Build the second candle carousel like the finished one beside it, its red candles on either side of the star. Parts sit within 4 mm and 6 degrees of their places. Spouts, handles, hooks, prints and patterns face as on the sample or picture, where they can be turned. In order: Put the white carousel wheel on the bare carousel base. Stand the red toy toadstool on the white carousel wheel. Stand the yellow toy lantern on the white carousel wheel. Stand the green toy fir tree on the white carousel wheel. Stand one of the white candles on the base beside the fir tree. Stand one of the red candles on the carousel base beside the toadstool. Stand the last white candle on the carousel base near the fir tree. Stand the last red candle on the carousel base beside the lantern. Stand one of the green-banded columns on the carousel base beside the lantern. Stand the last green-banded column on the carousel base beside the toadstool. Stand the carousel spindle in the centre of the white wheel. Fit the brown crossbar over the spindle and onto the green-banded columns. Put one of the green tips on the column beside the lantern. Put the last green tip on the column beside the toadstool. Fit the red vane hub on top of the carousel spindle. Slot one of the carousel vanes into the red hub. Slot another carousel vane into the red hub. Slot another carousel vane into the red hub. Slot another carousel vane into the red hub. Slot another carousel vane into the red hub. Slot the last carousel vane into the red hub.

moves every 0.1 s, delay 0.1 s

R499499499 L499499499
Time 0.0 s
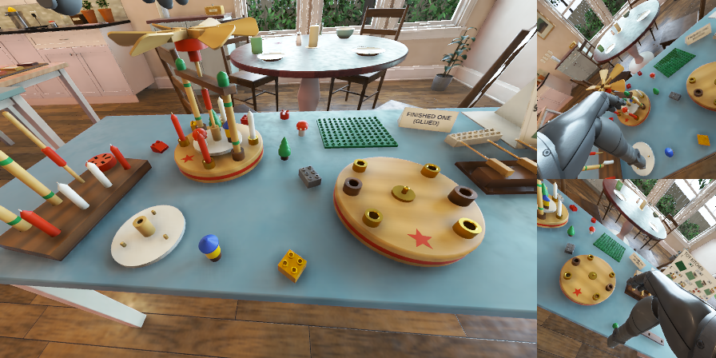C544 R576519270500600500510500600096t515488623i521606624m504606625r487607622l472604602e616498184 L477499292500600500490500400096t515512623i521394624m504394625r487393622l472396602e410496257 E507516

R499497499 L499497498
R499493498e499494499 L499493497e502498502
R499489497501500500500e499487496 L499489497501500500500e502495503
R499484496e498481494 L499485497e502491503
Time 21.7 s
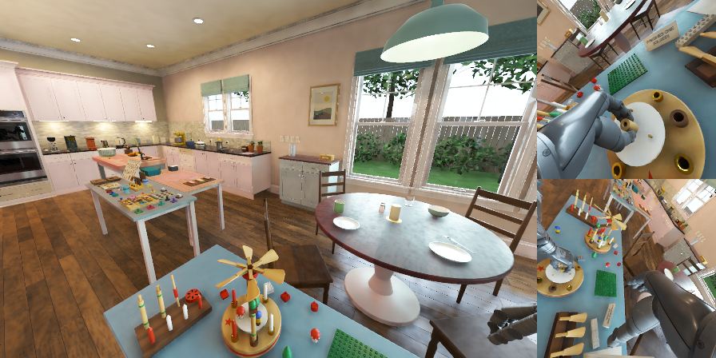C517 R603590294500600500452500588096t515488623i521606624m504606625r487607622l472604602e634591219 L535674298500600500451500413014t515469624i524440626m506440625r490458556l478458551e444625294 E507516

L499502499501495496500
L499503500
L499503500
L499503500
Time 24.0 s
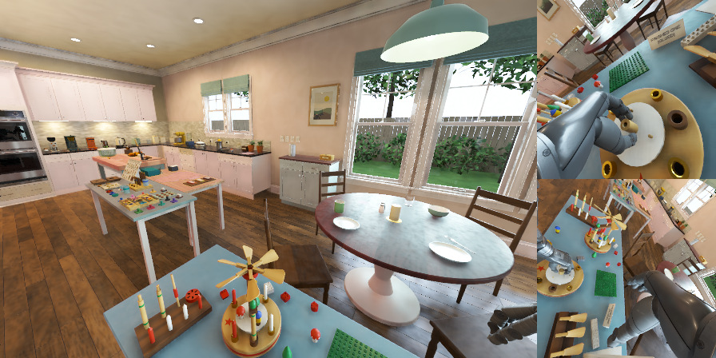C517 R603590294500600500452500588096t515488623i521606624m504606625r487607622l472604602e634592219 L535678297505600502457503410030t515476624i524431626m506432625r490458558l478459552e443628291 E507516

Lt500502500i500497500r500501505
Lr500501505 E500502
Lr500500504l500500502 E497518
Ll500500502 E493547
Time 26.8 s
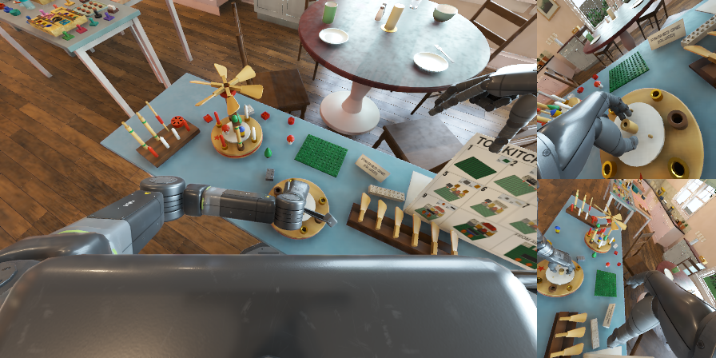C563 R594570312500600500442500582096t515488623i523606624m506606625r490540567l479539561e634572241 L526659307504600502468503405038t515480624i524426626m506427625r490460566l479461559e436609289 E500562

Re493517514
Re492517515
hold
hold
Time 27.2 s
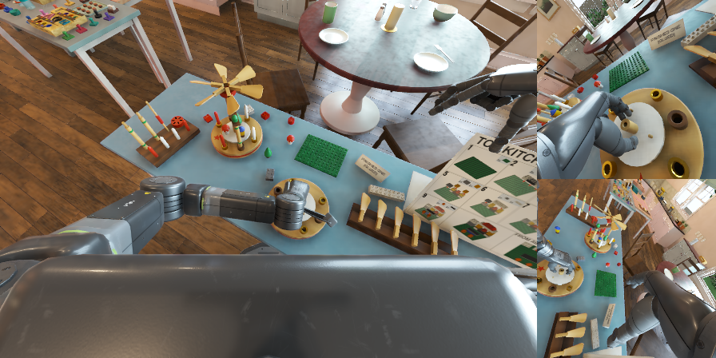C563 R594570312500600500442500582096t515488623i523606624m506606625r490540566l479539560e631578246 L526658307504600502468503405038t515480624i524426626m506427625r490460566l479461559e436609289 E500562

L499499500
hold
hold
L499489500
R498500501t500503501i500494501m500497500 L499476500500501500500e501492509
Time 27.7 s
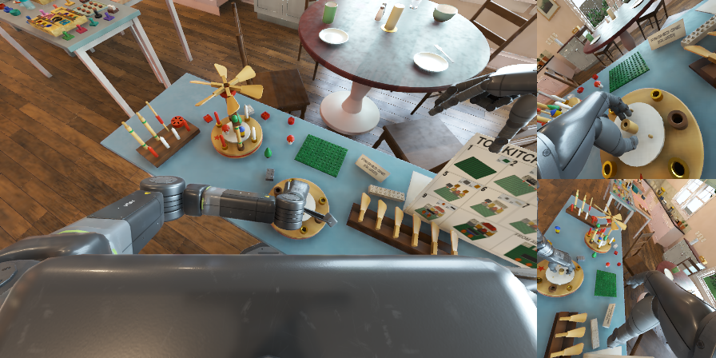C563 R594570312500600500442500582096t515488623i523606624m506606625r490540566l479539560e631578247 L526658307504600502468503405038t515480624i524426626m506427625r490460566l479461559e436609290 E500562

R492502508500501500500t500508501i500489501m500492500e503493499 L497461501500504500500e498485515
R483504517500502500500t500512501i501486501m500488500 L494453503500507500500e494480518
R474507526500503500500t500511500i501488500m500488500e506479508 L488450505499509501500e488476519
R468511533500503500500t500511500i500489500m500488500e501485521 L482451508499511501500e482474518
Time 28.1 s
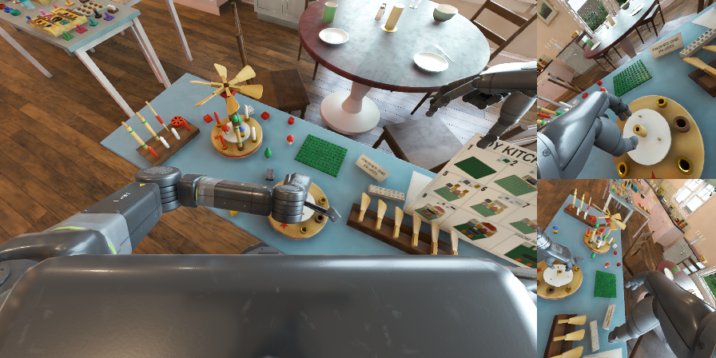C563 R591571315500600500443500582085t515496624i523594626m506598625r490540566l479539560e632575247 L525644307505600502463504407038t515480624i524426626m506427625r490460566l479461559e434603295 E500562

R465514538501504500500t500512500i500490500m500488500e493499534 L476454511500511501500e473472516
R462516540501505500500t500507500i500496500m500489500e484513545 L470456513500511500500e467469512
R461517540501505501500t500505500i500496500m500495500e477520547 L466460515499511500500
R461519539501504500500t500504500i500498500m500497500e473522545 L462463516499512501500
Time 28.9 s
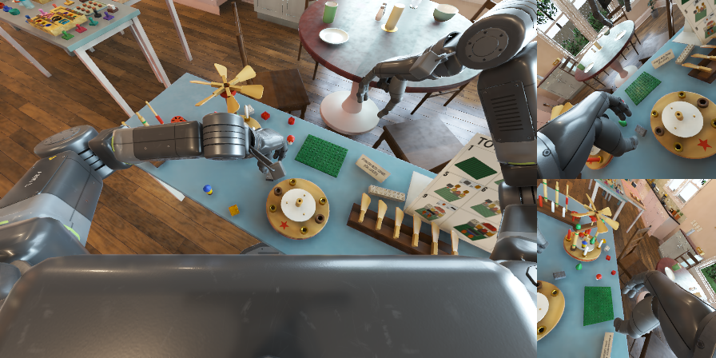C563 R562586345500600499453501588048t515515624i524578625m506579625r490540565l479539559e618581277 L500611318502600500435502424038t515480624i524426626m506427625r490460566l479461559e404578299 E500562

R465527535501505500500l501500500 L453478518500511501500
R466529534501504500500 L452480519500512501500
R467532533501504500500 L452482520500512501500
R469533531501505500500 L453484519500511501500
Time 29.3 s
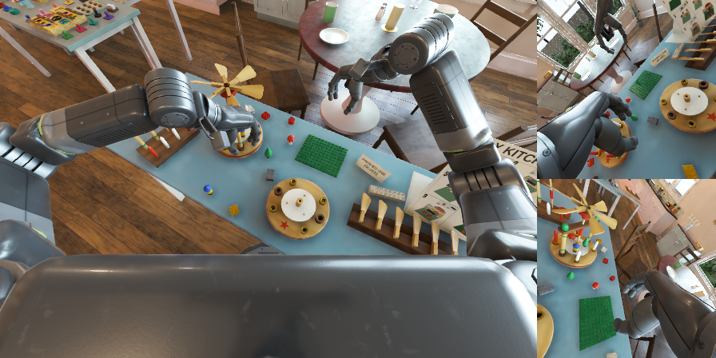C563 R549598360500600499459501591050t515514624i524580625m506580625r490540566l479539560e605587287 L481602326502600500424501435038t515480624i524426626m506427625r490460566l479461559e386568289 E500562

R471536529501505500500 L453485519500511501500
R473538528501504500500 L453486519500511500500
R475541526501504500500 L459490516500510500500
R476544524501504500500 L467493513500508501500
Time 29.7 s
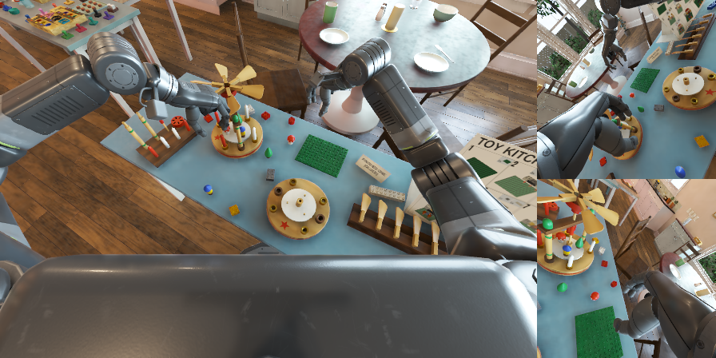C563 R537613372501600500464501593051t515514624i524580625m506580625r490540566l479539560e593592293 L461596334501600500414501448038t515480624i524426626m506427625r490460566l479461559e377562278 E500562

R479547520500505501500 L477495509500506501500
R482549518500505501500 L485496506500504501500
R486552515501505500500 L494498502
R489552511501504500500
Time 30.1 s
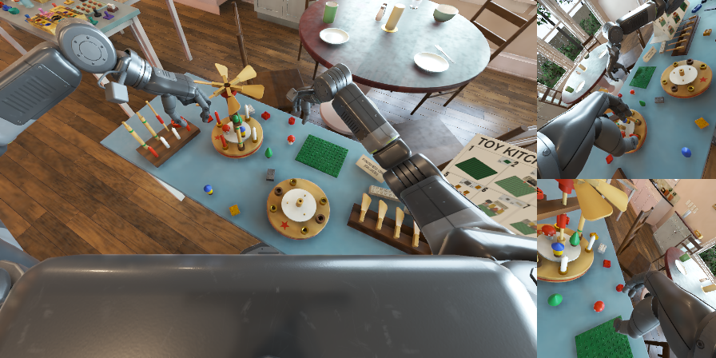C563 R528632381500600499471501596051t515514624i524580625m506580625r490540566l479539560e581597296 L450594339501600500410501456038t515480624i524426626m506427625r490460566l479461559e375561275 E500562

R493550507501504500500
R496542504501503500500
R499533501501503500500
R500522500
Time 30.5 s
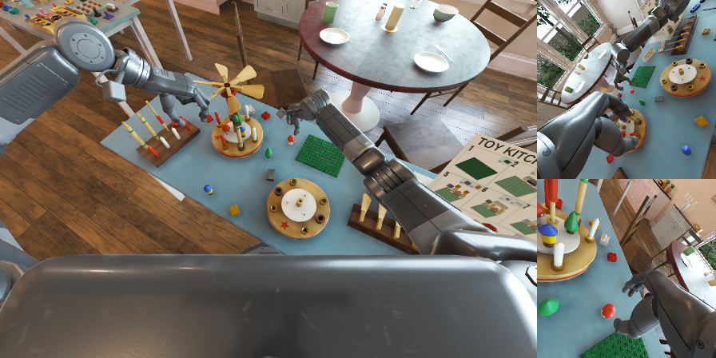C563 R524653385501600499476501597051t515514624i524580625m506580625r490540566l479539560e572602295 L449594339500600500410500457038t515480624i524426626m506427625r490460566l479461559e375561275 E500562

R500512499
R500507498
hold
R501500499
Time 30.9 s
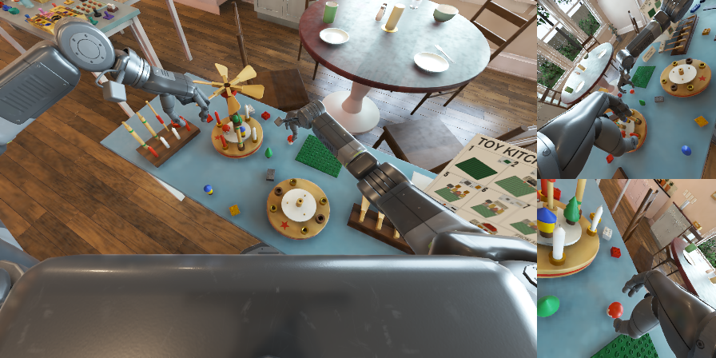C563 R524659385501600500477500597051t515514624i524580625m506580625r490540566l479539560e569603294 L449594339500600500410500457038t515480624i524426626m506427625r490460566l479461559e375561275 E500562

hold
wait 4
R503499499 L502498498
hold
hold
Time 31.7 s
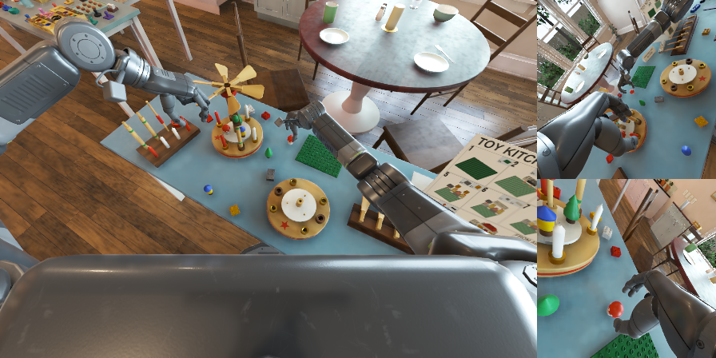C563 R525660385501600500477500597051t515514624i524580625m506580625r490540566l479539560e569604294 L450594339500600500410500457038t515480624i524426626m506427625r490460566l479461559e375561275 E500562

L502499499
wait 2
R501502499
R501506499500500501500
R501510499
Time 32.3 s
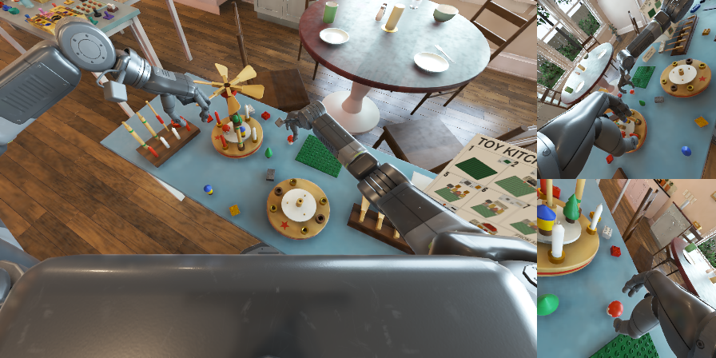C563 R525660385501600500477500597051t515514624i524580625m506580625r490540566l479539560e569604294 L450594339500600500410500457038t515480624i524426626m506427625r490460566l479461559e375561275 E500562

R501513499t500501500i500499500m500499500
R500511499t500505500i500495500m500495500
R500507499
R500502499500500500500t500504500i500495500m500495500
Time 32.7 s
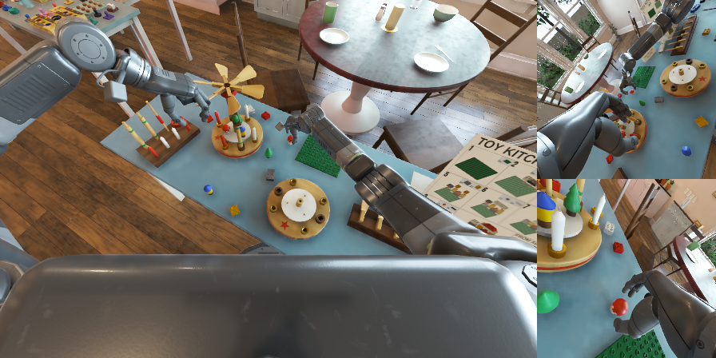C563 R525665385500600500477500597048t515516624i524578625m506578625r490540566l479539560e568604293 L450594339500600500410500457038t515480624i524426626m506427625r490460566l479461559e375561275 E500562

Rt500503500i500495500m500495500
Rt500503500i500495500m500495500
Rt500503500i500495500m500495500
Rt500503500i500495500m500495500
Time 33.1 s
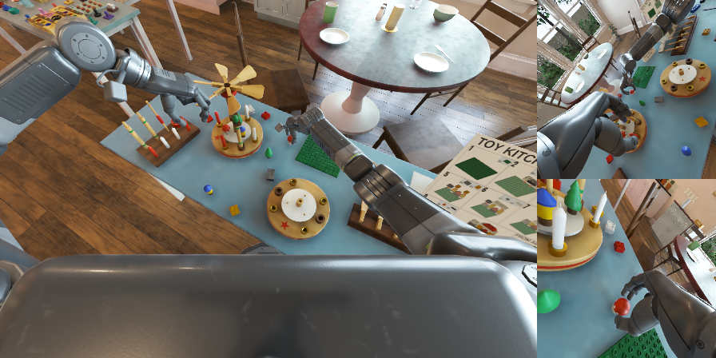C563 R524666385500600500477500597036t515520624i524571625m506571625r490540566l479539560e567604293 L450594339500600500410500457038t515480624i524426626m506427625r490460566l479461559e375561275 E500562

Rt500503500i500495500m500495500
Rt500503500i500495500m500495500
Rt499499500i500495500m501500500
Rt500503499i500499499m500499499
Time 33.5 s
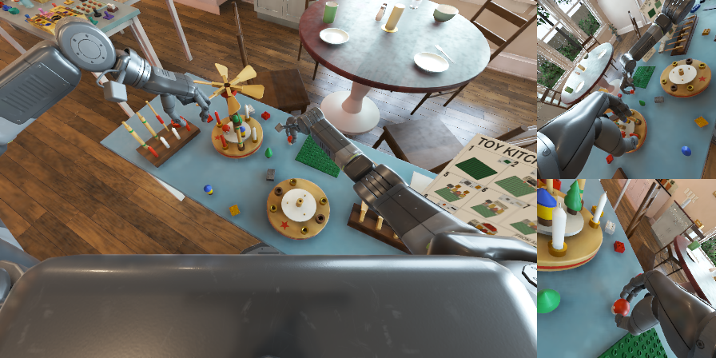C563 R524666385500600500477500597029t515522624i524566626m506566626r490540566l479539560e567604293 L450594339500600500410500457038t515480624i524426626m506427625r490460566l479461559e375561275 E500562

R501491498t500508499i499498499m500497499r500500498l500500498
R501479495t501513498i499497499m500494498r500500497
R499469484i499495499r500500497l501500497e521501493
R498465469500501500500t501511498i499493499m500493498r500500497
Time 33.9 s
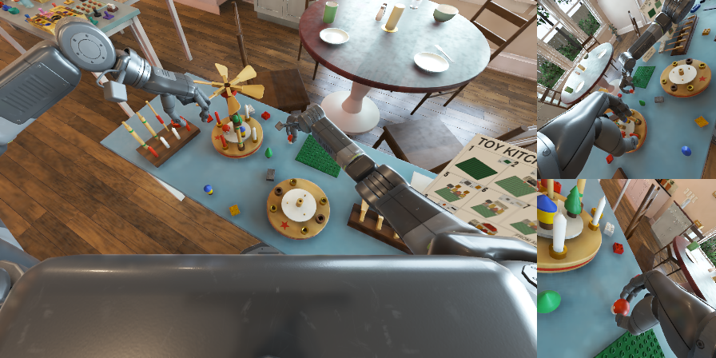C563 R524662384500600500477500597027t515524624i524566625m506566625r490540564l479539558e569604293 L450594339500600500410500457038t515480624i524426626m506427625r490460566l479461559e375561275 E500562

R497467457t500506499i499495499m500495499r500500497l501501497
R496472450r500500497
R495478446499501501500t501507499r500501498l500501498
R495483444
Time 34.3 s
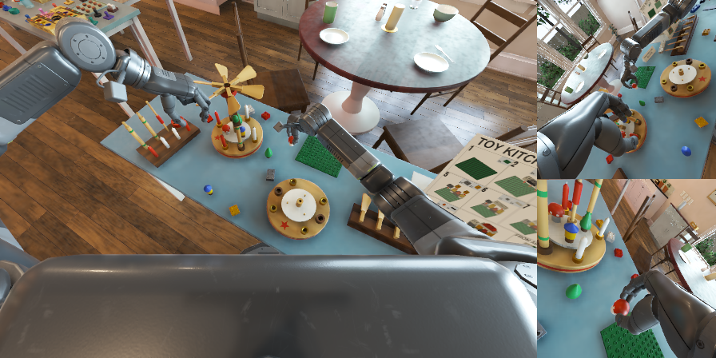C563 R523649369500600501478499598026t515523624i523564626m507565626r490540561l479540555e580608285 L450594339500600500410500457038t515480624i524426626m506427625r490460566l479461559e375561275 E500562

R495487443499501500500
R495489442500501500500
R494492442e513509475
R494494441499501500500
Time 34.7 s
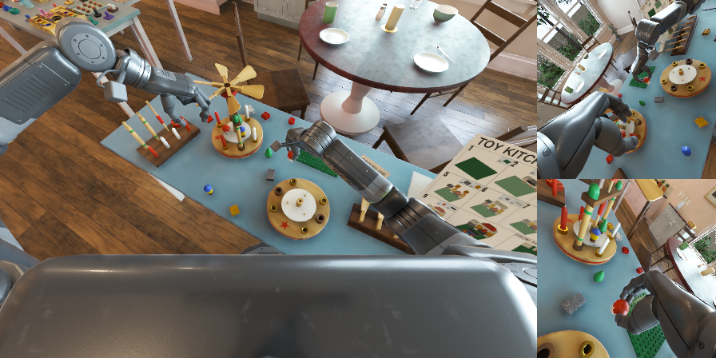C563 R521643346499600501480499598027t516523625i523564625m507564626r490541560l479540554e587613274 L450594339500600500410500457038t515480624i524426626m506427625r490460566l479461559e375561276 E500562

R495498441t500508498i500497499m499497498r499501500
R495501441499501500500
R495505446
R495509453
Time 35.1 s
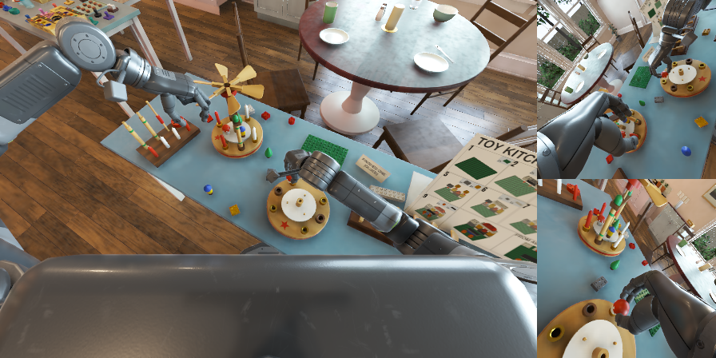C563 R519642322499600501481499598026t516523624i524565625m506565625r490541560l479540554e591617262 L450594339500600500410500457038t515480624i524426626m506427625r490460566l479461559e375561276 E500562

R497514467
R499515483500501500500e504502487
R500512494
R500507499499500500500
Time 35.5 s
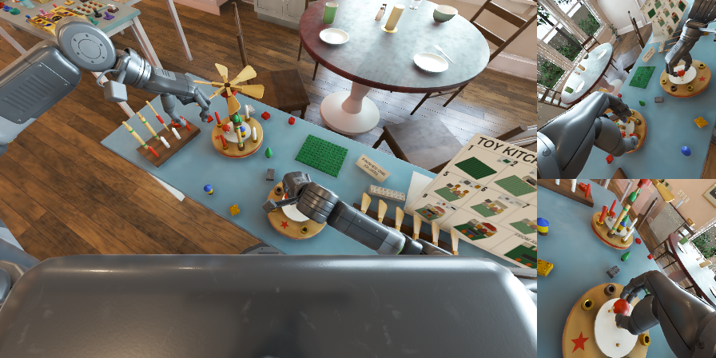C563 R517647308499600501482499598026t515523624i524565625m506565625r490541560l479540554e593620253 L450594339500600500410500457038t515480624i524426626m506427625r490460566l479461559e375561276 E500562

R500503500
hold
R501500500
hold
hold
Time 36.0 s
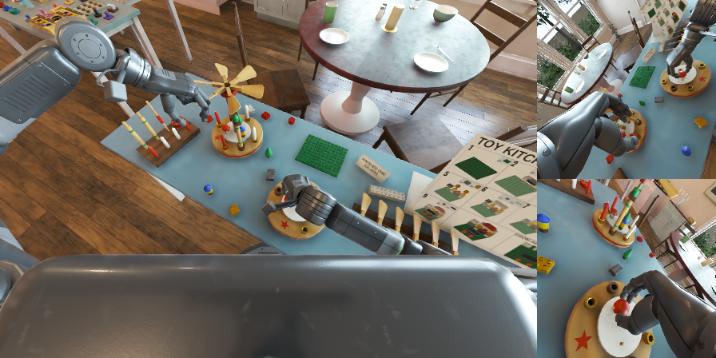C563 R517649307499600500482500598026t515523624i524565625m506565625r490541560l479540554e593620253 L450594339500600500410500457038t515480624i524426626m506427625r490460566l479461559e375561276 E500562

hold
hold
R501500500
R501500501
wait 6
R500501501
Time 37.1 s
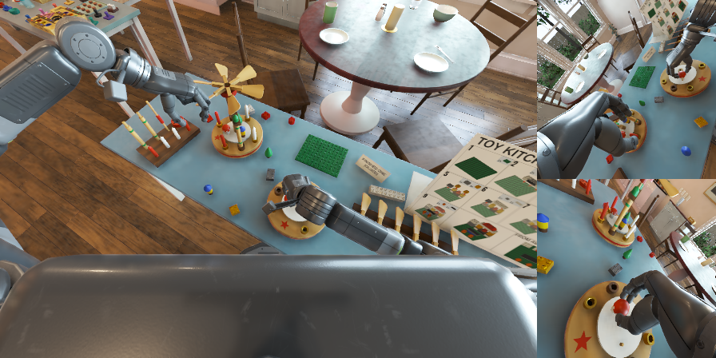C563 R517650308499600500482500598026t515523624i524565625m506565625r490541560l479540554e593620253 L450594339500600500410500457038t515480624i524426626m506427625r490460566l479461559e375561276 E500562

R499502502499500500500
R499503502
R500503501499500501500
R501503500
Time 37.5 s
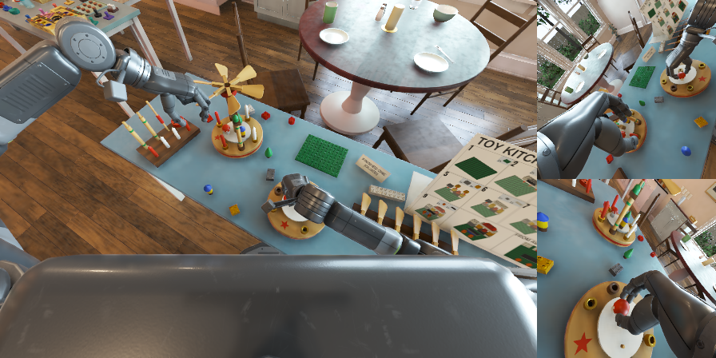C563 R517651308499600499482501598026t515523624i524565625m506565625r490541560l479540554e592620253 L450594339500600500410500457038t515480624i524426626m506427625r490460566l479461559e375561276 E500562

R501503500500500500500t499508498m501497499
R499504500500500497500
R497504500499500495500
R496504501499500493500
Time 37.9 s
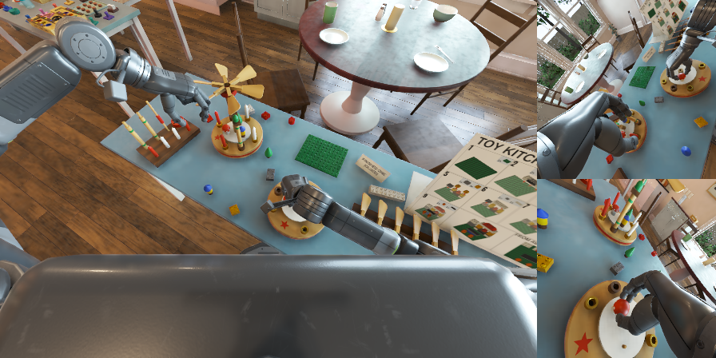C563 R516653309501600498482502598027t514523624i524565625m507565625r490541560l479540554e592620253 L450594339500600500410500457038t515480624i524426626m506427625r490460566l479461559e375561276 E500562

R497504500499500492500
R498503500
hold
Rt501508499m499496499
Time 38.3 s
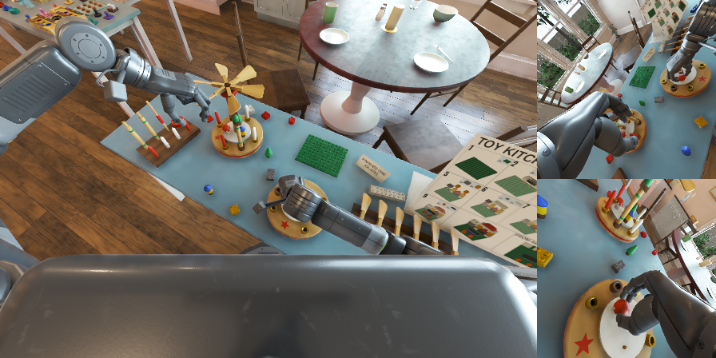C563 R515654309510599497483505598027t514523624i524565625m507565625r490541560l479540554e587622256 L450594339500600500410500457038t515480624i524426626m506427625r490460566l479461559e375561276 E500562

hold
hold
hold
R501502499500500499500t502508499l500500501
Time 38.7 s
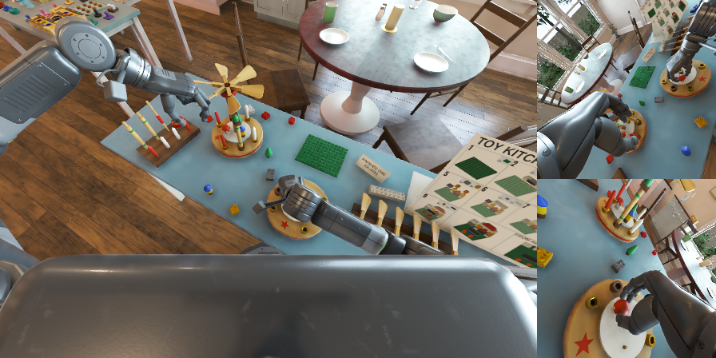C563 R515654309510599497483505598026t514523624i524565625m506565625r490541560l479540554e586622256 L450594339500600500410500457038t515480624i524426626m506427625r490460566l479461559e375561276 E500562

R501505498500500498500r500500501
R501506498r500500502l500499502
R501507499
hold
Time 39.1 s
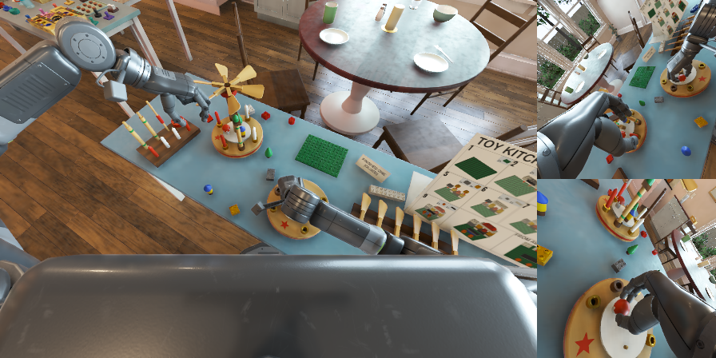C563 R515655309511599497483505598027t515523624i524564625m506565625r490541561l478540556e586622256 L450594339500600500410500457038t515480624i524426626m506427625r490460566l479461559e375561276 E500562

hold
R502506499t502511498i499496499
hold
Rt502513498i499495499m500495499r500500499l501501499
Rt503514497m500494499
Rt502511498i500496499m500495499l500500499
R502503499t501504500i500499500m500498500l500499500
R501500499t500499500i500501500m500501500r500500501l500499501
Rt500498500i500501500
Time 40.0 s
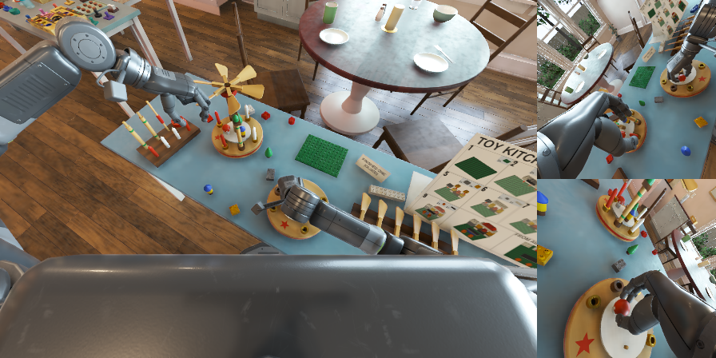C563 R515655309511599497483505598027t514523624i524565625m506565625r490541561l478540555e586622256 L450594339500600500410500457038t515480624i524426626m506427625r490460566l479461559e375561276 E500562

R501501500t500498500i500502500m500502500
Rt500498500i500503500m500503500
Rt500495500i500507500m500508500
Rt501491500i500512500m500512500r500500502l500500502
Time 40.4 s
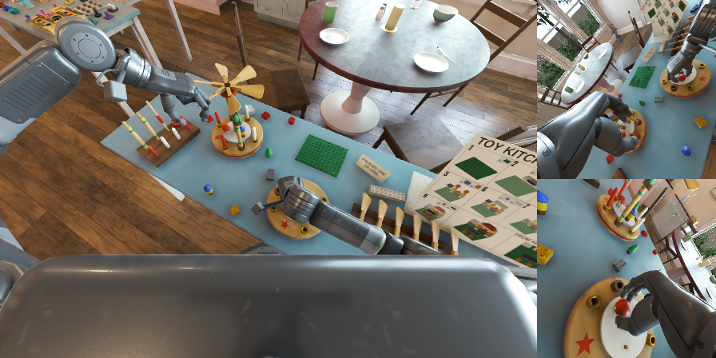C563 R515655308511599497483505598033t514520624i524568625m506569625r490541562l478539556e586622256 L450594339500600500410500457038t515480624i524426626m506427625r490460566l479461559e375561276 E500562

Rt501493500
Rt501498500i500506500r500499503
Rr500500502l501500502
R501497500t500501500i500501500r500500502 L501501498t500503500i500498500m500497500
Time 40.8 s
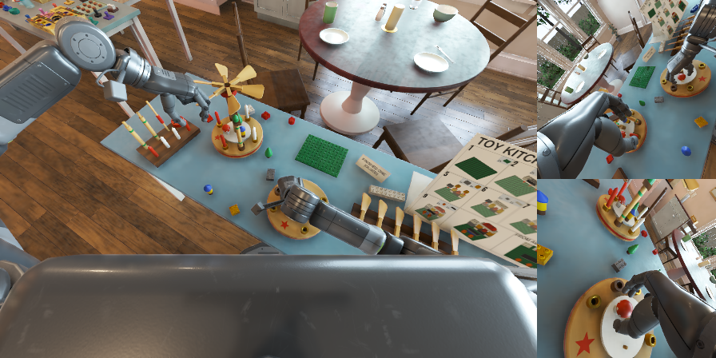C563 R515655309511599497483505598051t515513624i524579625m506580625r490540565l478539558e586622256 L450594339500600500410500457038t515480624i524426626m506427625r490460566l479461559e375561276 E500562

R501488500r500500501 L498509493500501500500t500504500i500497500m500496500
R502477501500499500500 L495519488500503500500e492501486
R507465505500495500500 L493531482500504500500
R513457511500491501500 L491543478500505500500
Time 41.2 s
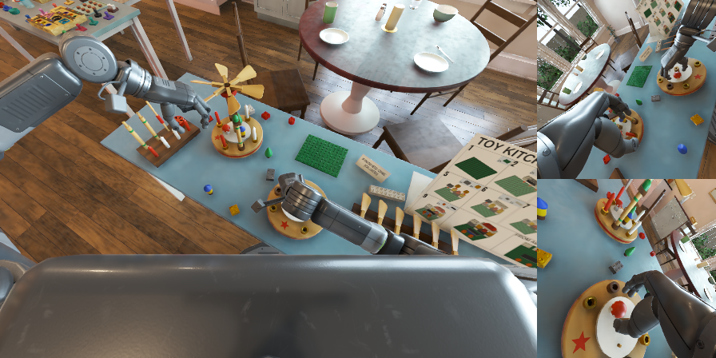C563 R516649309511599497481505598051t515514624i524579625m506580625r490541566l479539560e585622257 L448599336500600500409500459045t515483624i524424626m506423625r490460566l479461559e374561273 E500562

R523458520500488502500e525479523 L491550478500505500500
R530463526500487502500 L492551481500505500500
R535469531500488502500 L494552485500505500500
R537472533500488502500 L495554487500505500500
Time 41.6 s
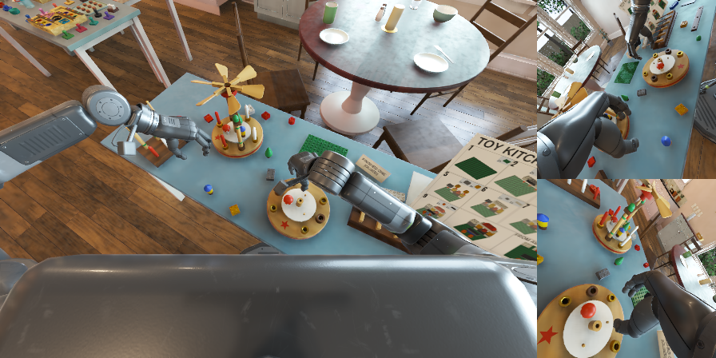C563 R525632318510600499465504594051t515514624i524579625m506580625r490541566l479539560e595614265 L444620327501600500406500466046t515483624i524423626m506423625r490460566l479461559e370565264 E500562

R537476533500488502500 L496554489500506500500
R538477533500487502500 L497554491500506501500
R540478533500487501500 L498550495501505501500e507516504
R541479533500488502500 L499544497501504500500
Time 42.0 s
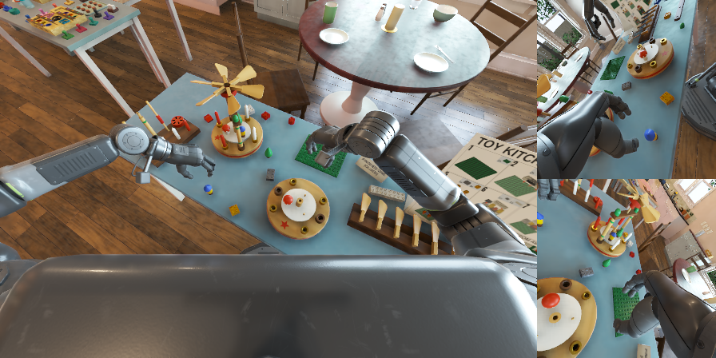C563 R541622332508600501448503586051t515514624i524579625m506580625r490540566l479539560e608602269 L442643323500600499404500474046t515483624i524423626m506423625r490460566l479461559e371572262 E500562

R540481531500488502500 L499531499
R542481531500488502500 L500522498500501500500
R542481529500488502500 L501511499
R543480528500488501500 L501505499
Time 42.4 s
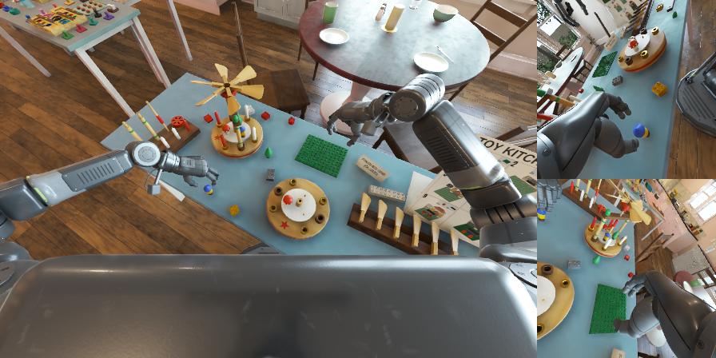C563 R557614346505600501434502575051t515514624i524579625m506580625r490540566l479539560e617591270 L442656322500600500403500477046t515483624i524423626m506423625r490460566l479461559e374578263 E500562

R545479525500487501500 L500501500
R546479520500487501500
R547478513499488501500
R546476503499488501500 L500499499
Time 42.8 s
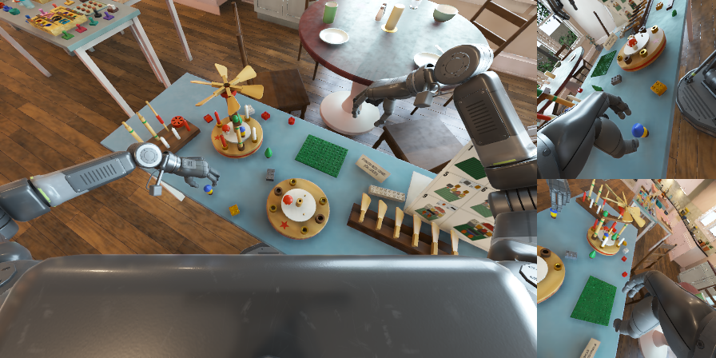C563 R576606356503600502422501562051t515514624i524579625m506580625r490540566l479539560e619584273 L442657322500600500403500477046t515483624i524423626m506423625r490460566l479461559e374578264 E500562

R540476487500488501500
R533477473500489501500
R522482466499490501500
R512487467499491500500
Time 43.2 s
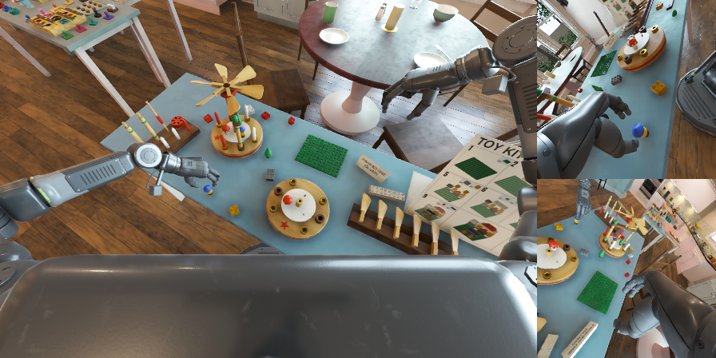C563 R592597350500600501413500549051t515514624i524579625m506580625r490540566l479539560e624577271 L442657322500600500403500477046t515483624i524423626m506423625r490460566l479461559e374578263 E500562

R506493475499494500500
R503495484499497500500
R500497492
R499499497500499500500
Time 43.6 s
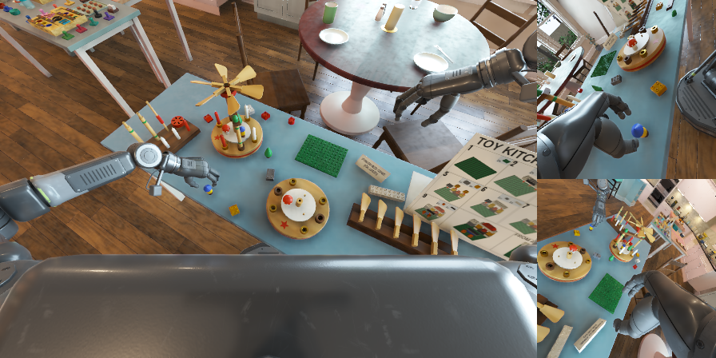C563 R595594341500600500409500542051t515514624i524579625m506580625r490540566l479539560e628574264 L442657322500600500403500476046t515483624i524423626m506423625r490460566l479461559e374578264 E500562

hold
R500499500
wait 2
L499500500
R499499499 L498500500
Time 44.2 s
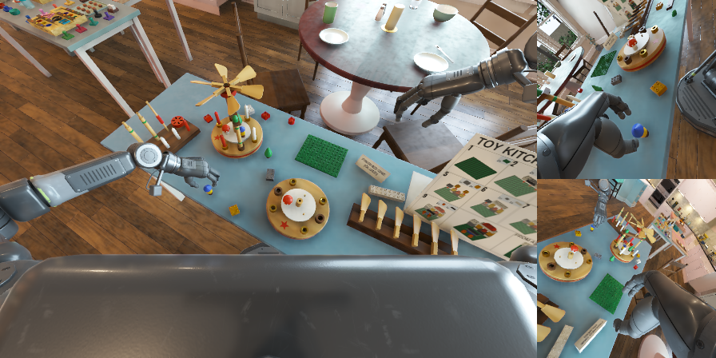C563 R595594340500600500409500541051t515514624i524579625m506580625r490540566l479539560e628574263 L442657322500600500403500476046t515483624i524423626m506423625r490460566l479461559e374578264 E500562

hold
hold
hold
L499510499500501500500
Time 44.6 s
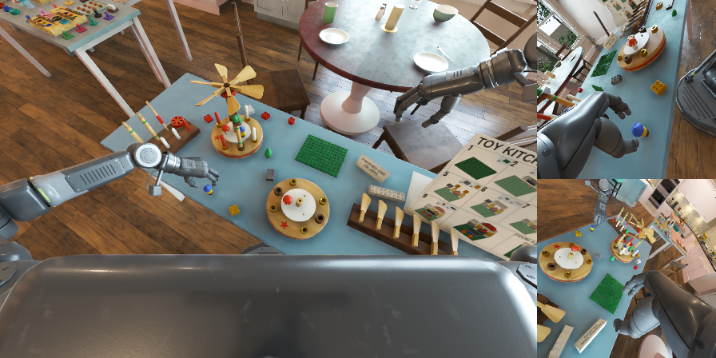C563 R594594340500600500409500541051t515514624i524579625m506580625r490540566l479539560e628574263 L442657322500600500403500477046t515483624i524423626m506423625r490460566l479461559e374578264 E500562

R499499500 L499520499
L500525499
L500523500t500496500i500504500m500503500
L499517500t500494500i500506500m500505500
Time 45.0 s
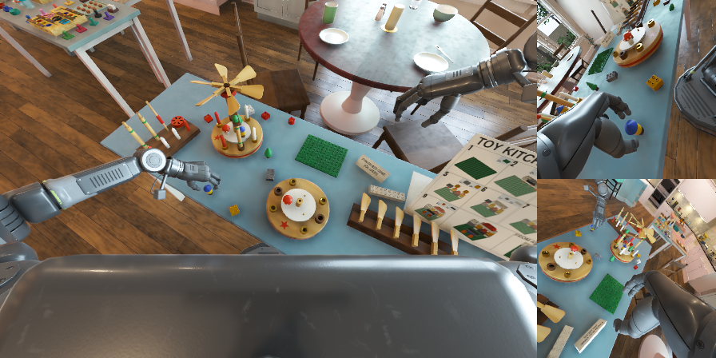C563 R594594340500600500409500541051t515514624i524579625m506580625r490540566l479539560e628574263 L441665322500600500403500477045t515483624i524424626m506423625r490460566l479461559e376582264 E500562

L500508500i500506500m500505500
Lt500495500i500506500m500505500
Lt500496500i500506500m500505500
Lt500496500i500507500m500505500
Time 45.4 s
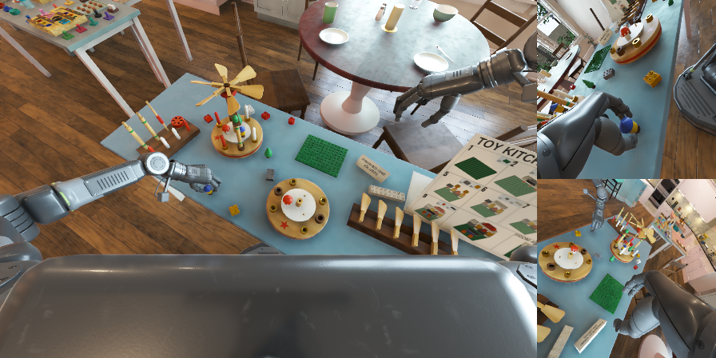C563 R594594340500600500409500541051t515514624i524579625m506580625r490540566l479539560e628574263 L441669322500600500403500477032t515477624i524432626m506429625r490460566l479461559e377584265 E500562

Lt500496500i500507500m500505500
Lt500496500i500507500m500505500
Lt500496500i500507499m500505500
Lt500501500i500502499m500505500
